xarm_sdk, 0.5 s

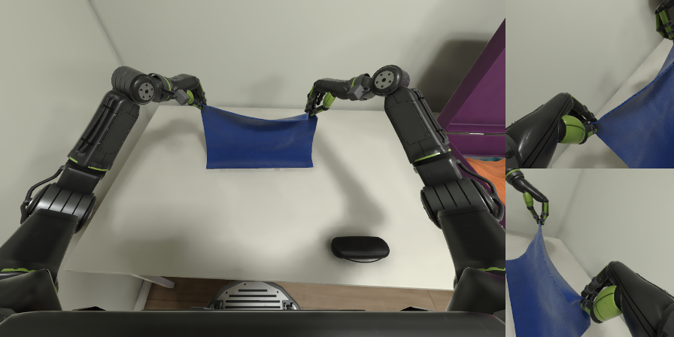R 636 -185 214, 16 35 -92, 75 56 34, 0, tips 17 31 124, 22 47 125, 5 45 125, -12 47 122, -28 49 109. L 642 171 226, 33 -17 -93, -84 39 -37, 0, tips 16 -43 125, 22 -57 127, 4 -44 124, -12 -47 122, -28 -49 109. Base. Head 0 52. Camera 99 0 585, 61 0 -79, 0 -100 0
right.set_servo_cartesian([635.9, -184.8, 213.8, 159.7, -10.3, 130.3])
right.set_gripper_position(0)
right.move_thumb(16.5, 31.4, 123.6)
right.move_index(21.8, 47.2, 124.7)
right.move_middle(4.9, 45.3, 124.8)
right.move_ring(-12.3, 47.0, 121.7)
right.move_little(-27.9, 49.3, 109.0)
left.set_servo_cartesian([642.0, 171.4, 225.8, -158.4, -0.7, -115.3])
left.set_gripper_position(0)
left.move_thumb(16.2, -42.7, 124.5)
left.move_index(22.5, -56.9, 127.2)
left.move_middle(4.0, -44.3, 124.1)
left.move_ring(-12.4, -47.2, 121.9)
left.move_little(-27.7, -48.9, 109.2)
base.move(0.0, 0.0, 0.0)
head.move(0.1, 51.9)

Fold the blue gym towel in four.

right.set_servo_cartesian([659.7, -184.8, 169.7, 159.7, -10.3, 130.3])
right.move_thumb(19.9, 67.6, 106.3)
right.move_index(17.7, 26.9, 113.8)
right.move_middle(5.4, 35.9, 119.2)
right.move_ring(-12.3, 47.5, 121.7)
right.move_little(-27.8, 49.2, 109.0)
left.set_servo_cartesian([666.1, 171.2, 181.3, -158.4, -0.6, -115.3])
left.move_thumb(20.4, -81.0, 102.0)
left.move_index(18.8, -29.4, 114.3)
left.move_middle(5.5, -35.7, 118.8)
left.move_ring(-12.4, -47.9, 121.9)
left.move_little(-27.6, -48.9, 109.2)
head.move(-0.1, 52.0)
